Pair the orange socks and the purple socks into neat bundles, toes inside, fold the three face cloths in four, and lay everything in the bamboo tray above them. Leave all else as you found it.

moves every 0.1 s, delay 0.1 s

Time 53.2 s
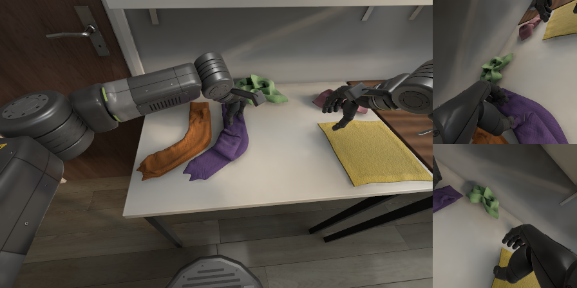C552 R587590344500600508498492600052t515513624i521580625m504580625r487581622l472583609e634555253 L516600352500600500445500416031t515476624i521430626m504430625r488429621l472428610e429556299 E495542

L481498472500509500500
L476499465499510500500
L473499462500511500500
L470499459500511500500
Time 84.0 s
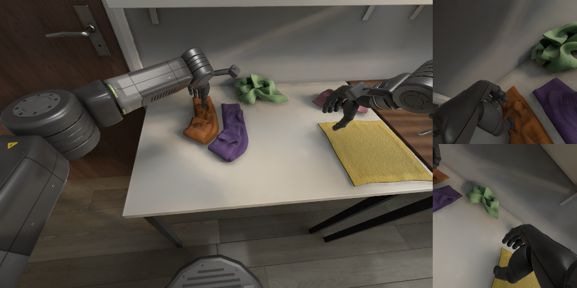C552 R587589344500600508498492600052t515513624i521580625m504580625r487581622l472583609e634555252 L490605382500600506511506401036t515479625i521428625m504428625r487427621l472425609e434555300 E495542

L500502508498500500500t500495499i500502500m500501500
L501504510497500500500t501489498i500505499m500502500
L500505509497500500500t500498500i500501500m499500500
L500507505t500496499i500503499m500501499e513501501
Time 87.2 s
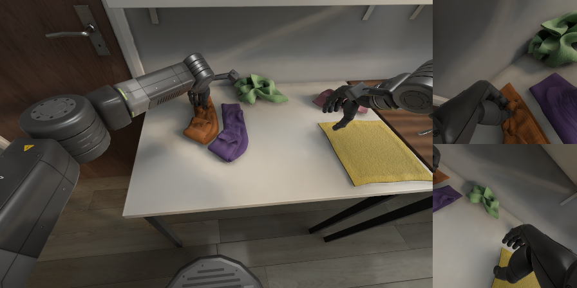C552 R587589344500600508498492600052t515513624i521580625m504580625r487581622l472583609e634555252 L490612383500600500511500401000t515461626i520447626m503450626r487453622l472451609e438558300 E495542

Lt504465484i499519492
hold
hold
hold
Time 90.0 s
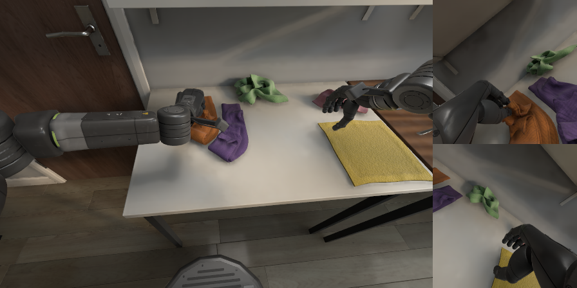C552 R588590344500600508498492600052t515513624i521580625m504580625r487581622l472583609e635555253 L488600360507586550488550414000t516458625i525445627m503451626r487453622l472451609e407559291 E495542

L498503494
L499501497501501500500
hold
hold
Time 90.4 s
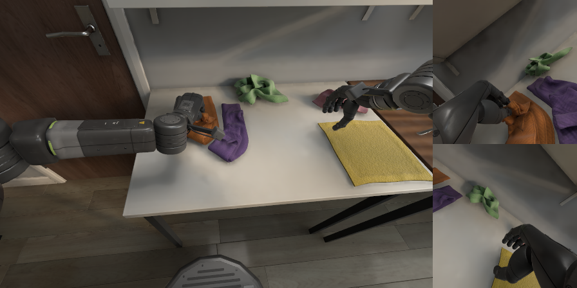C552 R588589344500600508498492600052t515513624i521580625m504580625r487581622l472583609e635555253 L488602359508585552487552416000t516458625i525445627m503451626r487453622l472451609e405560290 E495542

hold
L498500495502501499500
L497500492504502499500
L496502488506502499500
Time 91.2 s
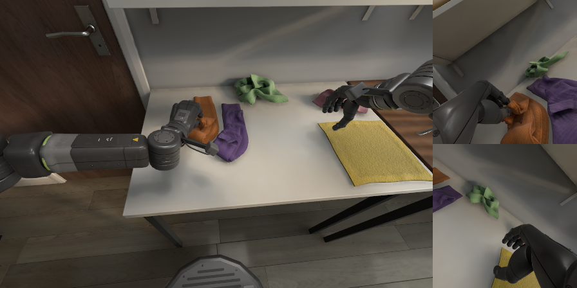C552 R588589344500600508498492600052t515513624i521580625m504580625r487581622l472583609e635555253 L486603354512579560484562423000t516458625i525445627m503451626r487453622l472451609e400565287 E495542

L496507488505503499500
L497506490504502499500
L498505491503502499500
L498503494
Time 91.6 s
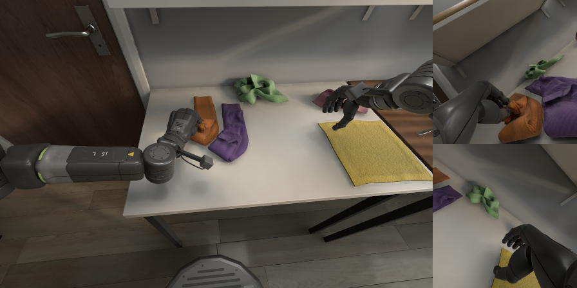C552 R588589344500600508498492600052t515513624i521580625m504580625r487581622l472583609e635555253 L486606350516575564483566427000t516458625i525445627m503451626r487453622l472451609e398568284 E495542

hold
L499499499501500500500
hold
hold
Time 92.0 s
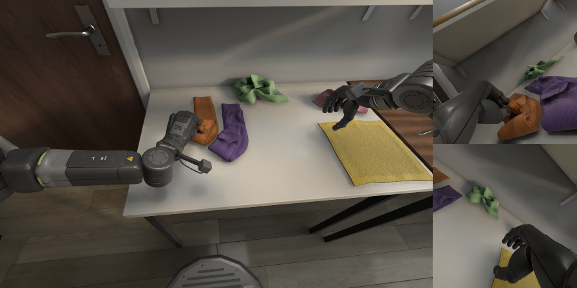C552 R588589344500600508498492600052t515513624i521580625m504580625r487581622l472583609e635555253 L485606349516574565483567428000t516458625i525445627m503451626r487453622l472451609e397569283 E495542

hold
hold
hold
hold
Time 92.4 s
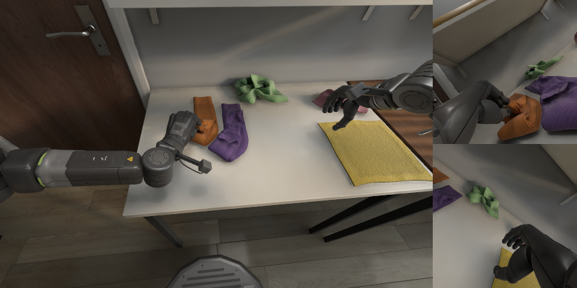C552 R588589344500600508498492600052t515513624i521580625m504580625r487581622l472583609e635555253 L485606350516574565483567428000t516458625i525445627m503451626r487453622l472451609e397569283 E495542

hold
hold
hold
hold
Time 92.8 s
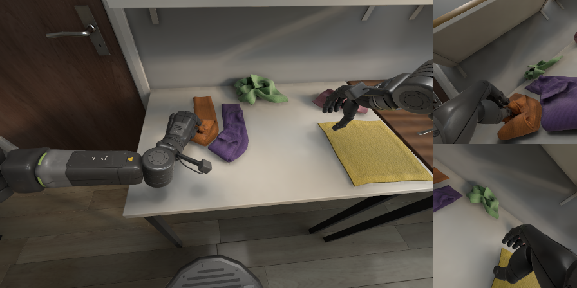C552 R588589344500600508498492600052t515513624i521580625m504580625r487581622l472583609e635555253 L485606350516574565483567428000t516458625i525445627m503451626r487453622l472451609e397569283 E495542

hold
hold
hold
hold
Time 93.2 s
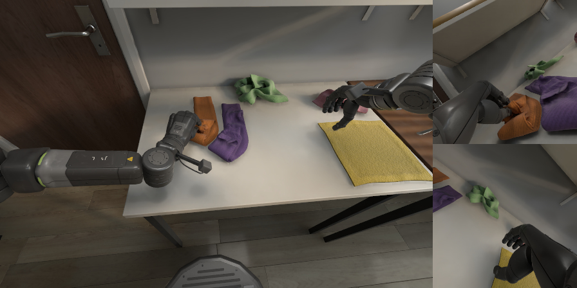C552 R588589344500600508498492600052t515513624i521580625m504580625r487581622l472583609e635555253 L485606350516574565483567428000t516458625i525445627m503451626r487453622l472451609e397569283 E495542

hold
hold
hold
hold
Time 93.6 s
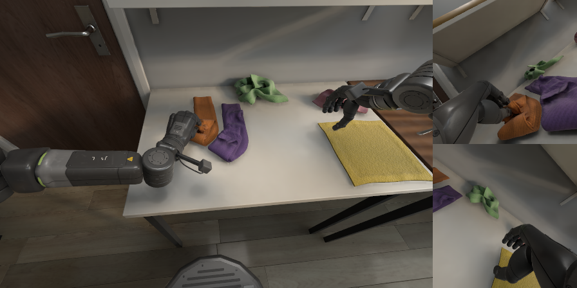C552 R588589344500600508498492600052t515513624i521580625m504580625r487581622l472583609e635555253 L485606350516574565483567428000t516458625i525445627m503451626r487453622l472451609e397569283 E495542

hold
hold
hold
hold
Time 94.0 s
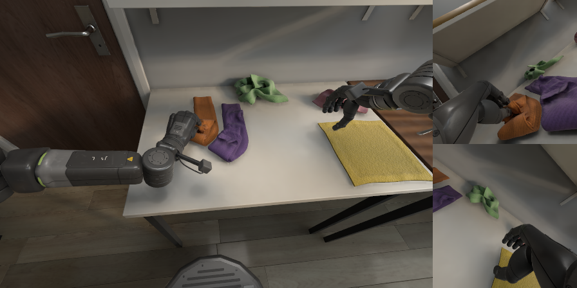C552 R588589344500600508498492600052t515513624i521580625m504580625r487581622l472583609e635555253 L485606350516574565483567428000t516458625i525445627m503451626r487453622l472451609e397569283 E495542

hold
hold
hold
hold
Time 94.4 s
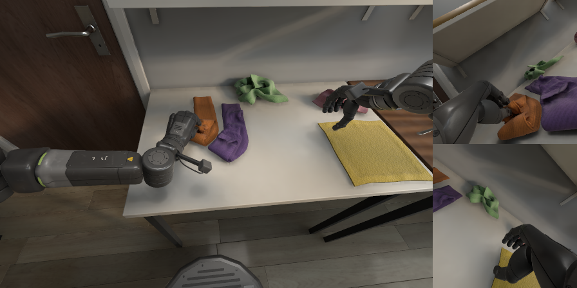C552 R588589344500600508498492600052t515513624i521580625m504580625r487581622l472583609e635555253 L485606350516574565483567428000t516458625i525445627m503451626r487453622l472451609e397569283 E495542

hold
hold
hold
hold
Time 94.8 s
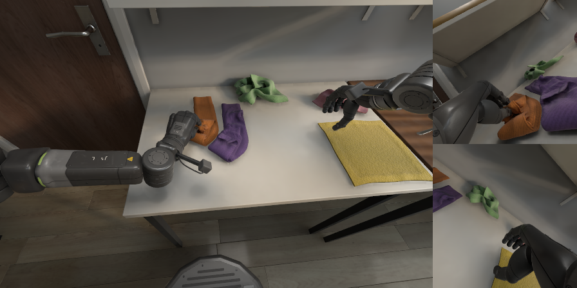C552 R588589344500600508498492600052t515513624i521580625m504580625r487581622l472583609e635555253 L485606350516574565483567428000t516458625i525445627m503451626r487453622l472451609e397569283 E495542

hold
hold
hold
hold
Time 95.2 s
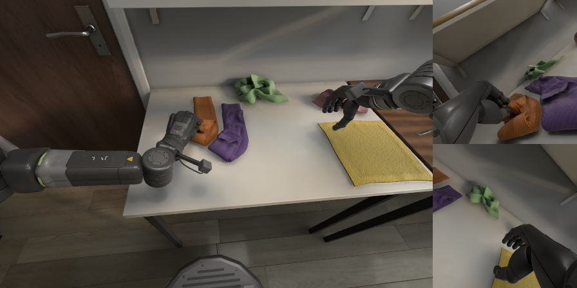C552 R588589344500600508498492600052t515513624i521580625m504580625r487581622l472583609e635555253 L485606350516574565483567428000t516458625i525445627m503451626r487453622l472451609e397569283 E495542

hold
hold
hold
hold
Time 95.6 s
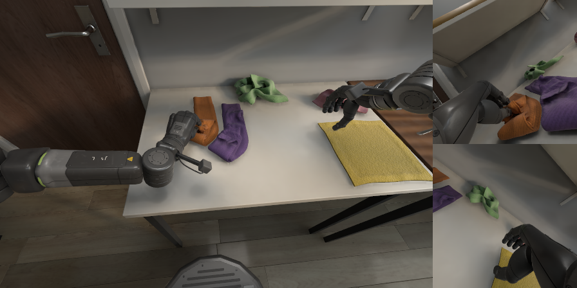C552 R588589344500600508498492600052t515513624i521580625m504580625r487581622l472583609e635555253 L485606350516574565483567428000t516458625i525445627m503451626r487453622l472451609e397569283 E495542

hold
hold
L499497497t502470486i495519492m502508495r500499500l500499500
L498495496t501485493i496509495m501500497r500493501l498493501
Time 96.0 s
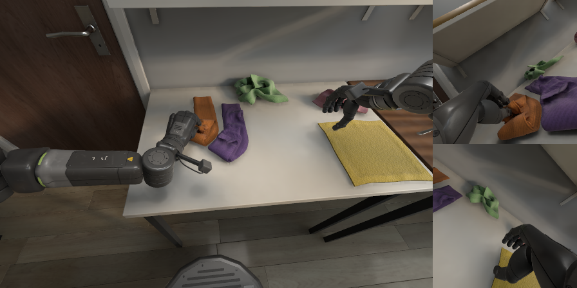C552 R588589344500600508498492600052t515513624i521580625m504580625r487581622l472583609e635555253 L485606349516574565483567428000t516458625i525445627m503450626r487453622l472451609e397569283 E495542

L498494494t499504498i497497498m501490500r500488501l499486500
L498495494t498513499i496491498m501487499r500487500l500483500
L498495493t499515500i498490499m501487500r501492499l501489500
L498496493t500512501r500493499l501494500
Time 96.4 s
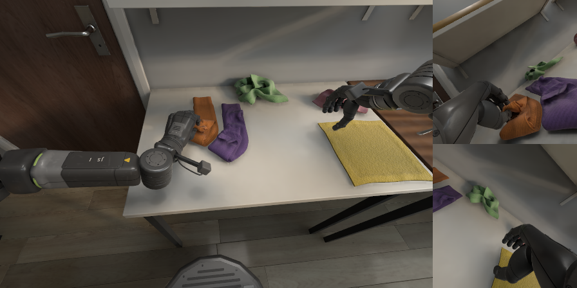C552 R588589344500600508498492600052t515513624i521580625m504580625r487581622l472583609e635555253 L485604347516574565483567428015t515468624i521437625m504438625r487440622l472434610e396569283 E495542

L498496492t500504500i500497500m500497500r500495500
L498497493i500501500
L498497492t500499500m500501500
L498498492
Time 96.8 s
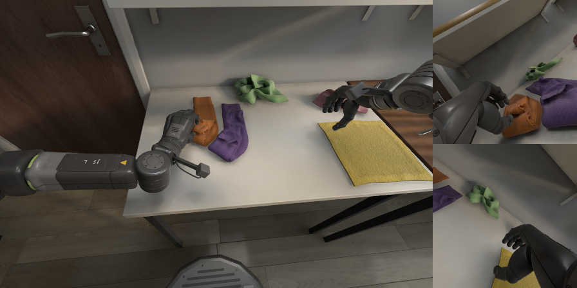C552 R588589344500600508498492600052t515513624i521580625m504580625r487581622l472583609e635555253 L484603345516574565483567428022t515472624i521435625m504435625r487435622l472433610e395569282 E495542

hold
hold
hold
hold
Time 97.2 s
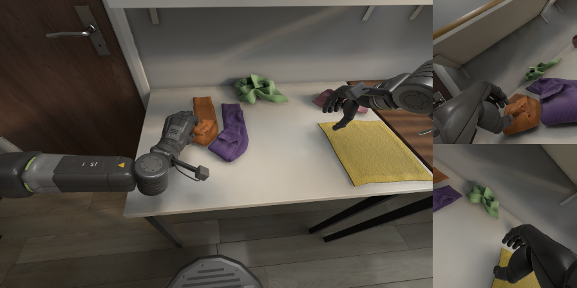C552 R588589344500600508498492600052t515513624i521580625m504580625r487581622l472583609e635555253 L484603344516574565483567428021t515472624i521435625m504435625r487435622l472433610e395569282 E495542

hold
L500488500498499501500e503487505
L500478503496497501500
L501474506494496501500
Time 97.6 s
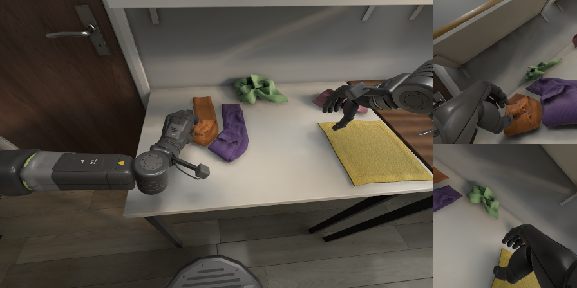C552 R588589344500600508498492600052t515513624i521580625m504580625r487581622l472583609e635555253 L484600344514576564483565426021t515471624i521435625m504435625r487435622l472433610e395565283 E495542

L502481509492495501500
L502488516491494502500
L503495522490493502500
L504498530489493501500e522486515
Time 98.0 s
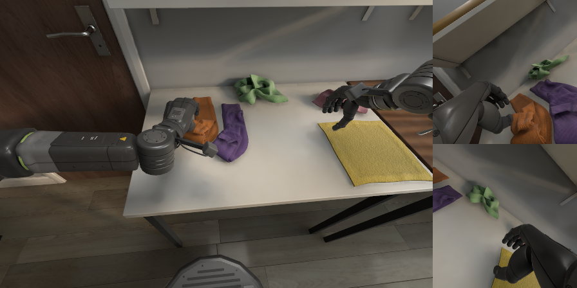C552 R588590344500600508498492600052t515513624i521580625m504580625r487581622l472583609e635555253 L485595350508583555488556418021t515471624i521435625m504435625r487435622l472433610e400559287 E495542

L506499536488493501500e526486516
L506499542488492501500e530487517
L506501544487492501500e534491517
L505501545487492500500e535492516
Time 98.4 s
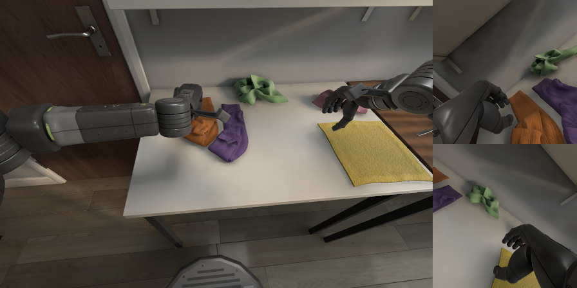C552 R588590344500600508498492600052t515513624i521580625m504580625r487581622l472583609e635555253 L487596365502591540496540409021t515471624i521435625m504435625r487435622l472433610e411555294 E495542

L504501543488493500500e536494514
L503504539488494500500e536497512
L501507536489494500500e537501510
L501512534489495499500e539504509
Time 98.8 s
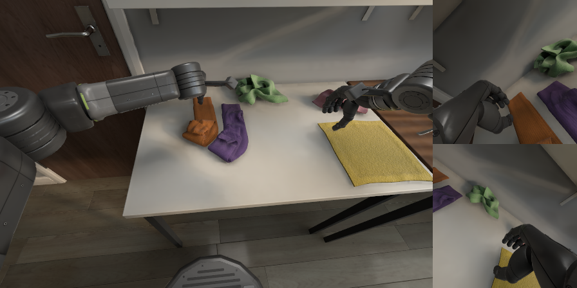C552 R587590344500600508498492600052t515513624i521580625m504580625r487581622l472583609e634555253 L489598381499597524505524403021t515471624i521435625m504435625r487435622l472433610e425553299 E495542

L500515531490495499500
L500517529491496499500
L500518526492497500500
L500517522493497500500
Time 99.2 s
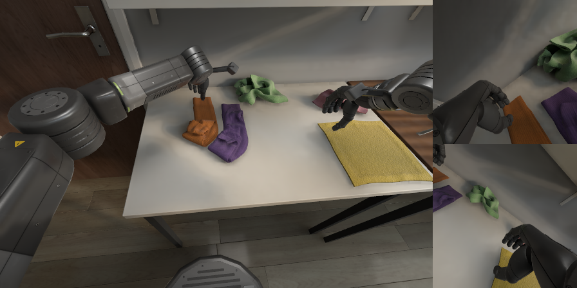C552 R587590344500600508498492600052t515513624i521580625m504580625r487581622l472583609e634555253 L489605392499599510510510401021t515471624i521435625m504435625r487435622l472433610e442556301 E495542

L499515518494498499500
L498509510
L498504503
hold
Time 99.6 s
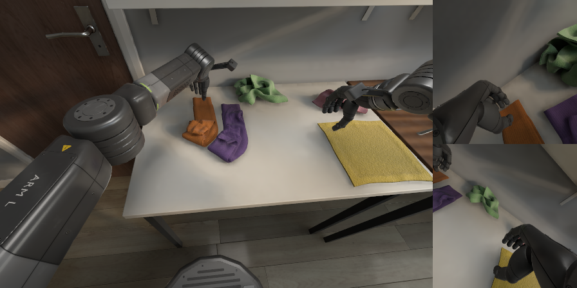C552 R587590344500600508498492600052t515513624i521580625m504580625r487581622l472583609e634555252 L490609397500600504512504401021t515471624i521435625m504435625r487435622l472433610e455558300 E495542

hold
hold
hold
hold
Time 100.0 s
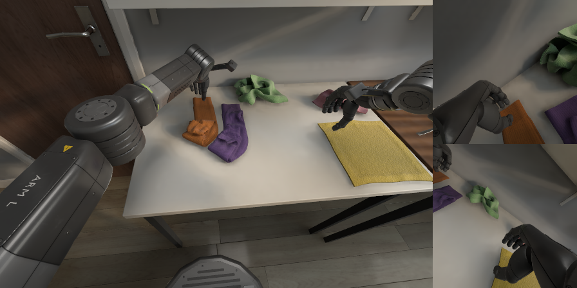C552 R587590344500600508498492600052t515513624i521580625m504580625r487581622l472583609e634555253 L489610397500600505512505401021t515471624i521435625m504435625r487435622l472433610e455558300 E495542

hold
L498498497
hold
hold
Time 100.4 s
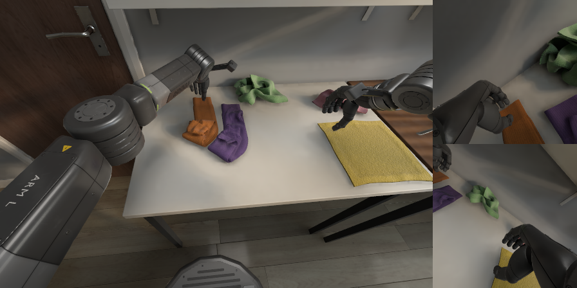C552 R587590344500600508498492600052t515513624i521580625m504580625r487581622l472583609e634555253 L489609397500600505512505401021t515471624i521435625m504435625r487435622l472433610e454558300 E495542

hold
L499500498500499500500
L499504498499499500500
L499509497498499500500
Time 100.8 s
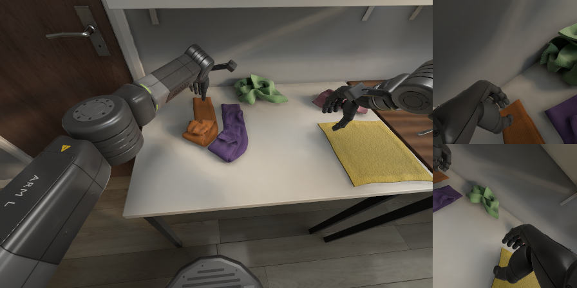C552 R587590344500600508498492600052t515513624i521580625m504580625r487581622l472583609e634555253 L489610397499600504513504401021t515471624i521435625m504435625r487435622l472433610e455558300 E495542

L499511496498500500500
L500510497498500500500
L499507498
L499505498
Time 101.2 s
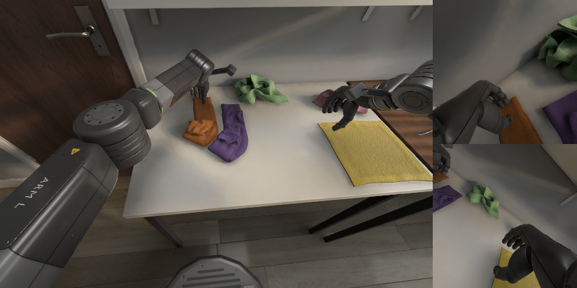C552 R587590344500600508498492600052t515513624i521580625m504580625r487581622l472583609e634555253 L489614397500600502513502401021t515471624i521436625m504435625r487435622l472433610e459560299 E495542

L499505497
hold
L499504498
L499503498
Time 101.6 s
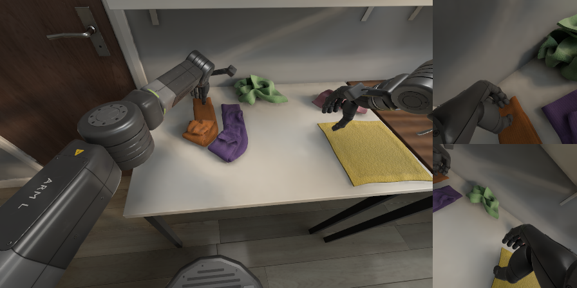C552 R587590345500600508498492600052t515513624i521580625m504580625r487581622l472583609e634555253 L489614397500600502513502401021t514471624i521435625m504435625r487435622l472433610e459560300 E495542

Lt501500501i500500501
hold
L499502498m499500501
Li500499500
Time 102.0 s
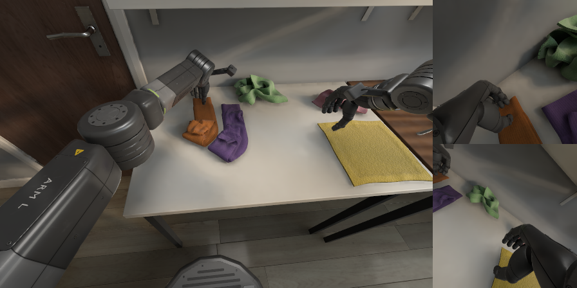C552 R587590345500600508498492600052t515513624i521580625m504580625r487581622l472583609e634555253 L489614397500600502513502401020t515471625i521436626m504435625r487435622l472433610e459560300 E495542

L499503498
Lm500499500
Lt502501500
Lt501494500i500505500m500506500r500505500l500506499
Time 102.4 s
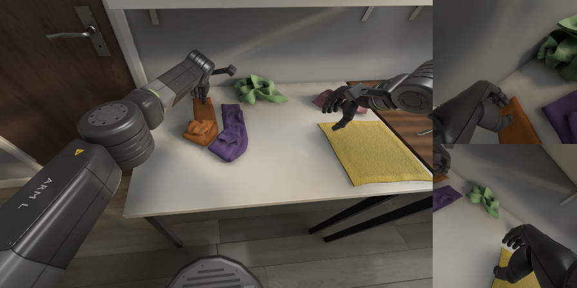C552 R587590344500600508498492600052t515513624i521580625m504580625r487581622l472583609e634555253 L489614397499600502513502401020t514471625i521436625m504435625r487435622l472433610e459560300 E495542

L499502497m500505500
L499502496t500494500i500506500m500506500r500506500l501506500
L498502496t500494500i500506500m500506500r500506500l501505500
L498502496t500494500i500506500r500506500l500505500
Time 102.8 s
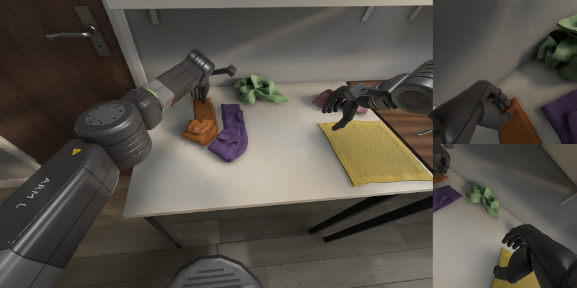C552 R587590344500600508498492600052t515513624i521580625m504580625r487581622l472583609e634555253 L490614396499600502513502401007t515465625i521442626m504442625r487441622l473440609e457560300 E495542

L498502495t500494500i500506500m500505500r500506500l500505500
L499502495t500493500i500506500m500506500r500506500l500505500
Lt500492499i500507499r500506500l500505500
L499502496t500492499i500508498m501506500r500506500l500505500
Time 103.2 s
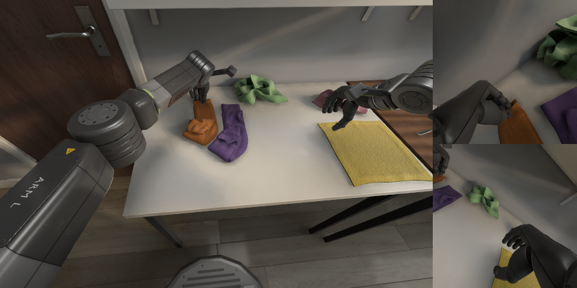C552 R587590344500600508498492600052t515513624i521580625m504580625r487581622l472583609e634555253 L489614395499600502513502401000t515461626i521446627m503448626r487449622l472446609e455560300 E495542

L499503495t501489496m501503498l500505500
Lt502477491i499513495m501506496
L499502497t504464485i497519492m501511495
Lt504462484i497521491m501512495
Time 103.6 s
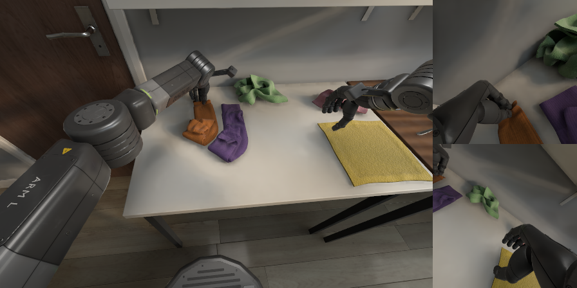C552 R587590344500600508498492600052t515513624i521580625m504580625r487581622l472583609e634555253 L490614395499600502513502401000t514460626i523449626m504448626r487453622l472451609e453560300 E495542

hold
Lt505463483
hold
hold
